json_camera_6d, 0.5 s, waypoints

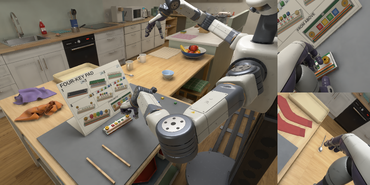R 101 -370 1025, 3 85 53, -83 -28 48, 96, tips 15 -12 123, 21 106 124, 4 106 125, -13 107 122, -28 104 102. L -41 132 874, 2 85 53, 70 36 -61, 16, tips 17 -26 106, 17 -69 109, 6 -44 74, -10 -40 66, -22 -40 60. Base. Camera 633, -3 -85 -53
{"right": {"position": [0.101, -0.370, 1.025], "rotation": [-0.558, 0.451, -0.697, -0.830, -0.277, 0.485], "gripper": 0.096, "thumb": [0.015, -0.012, 0.123], "index": [0.021, 0.106, 0.124], "middle": [0.004, 0.106, 0.125], "ring": [-0.013, 0.107, 0.122], "little": [-0.028, 0.104, 0.102]}, "left": {"position": [-0.041, 0.132, 0.874], "rotation": [0.711, -0.386, 0.588, 0.703, 0.363, -0.612], "gripper": 0.016, "thumb": [0.017, -0.026, 0.106], "index": [0.017, -0.069, 0.109], "middle": [0.006, -0.044, 0.074], "ring": [-0.010, -0.040, 0.066], "little": [-0.022, -0.040, 0.060]}, "base": [0.000, 0.000, 0.000]}

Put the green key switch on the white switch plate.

{"right": {"position": [0.100, -0.369, 1.025], "rotation": [-0.558, 0.452, -0.696, -0.830, -0.276, 0.485], "gripper": 0.096, "thumb": [0.015, -0.012, 0.123], "index": [0.021, 0.106, 0.124], "middle": [0.004, 0.106, 0.125], "ring": [-0.013, 0.107, 0.122], "little": [-0.028, 0.104, 0.102]}, "left": {"position": [0.133, 0.075, 0.958], "rotation": [0.661, -0.408, 0.630, 0.750, 0.332, -0.572], "gripper": 0.015, "thumb": [0.017, -0.025, 0.106], "index": [0.017, -0.068, 0.108], "middle": [0.006, -0.044, 0.074], "ring": [-0.010, -0.040, 0.066], "little": [-0.021, -0.040, 0.059]}, "base": [0.000, 0.000, 0.000]}
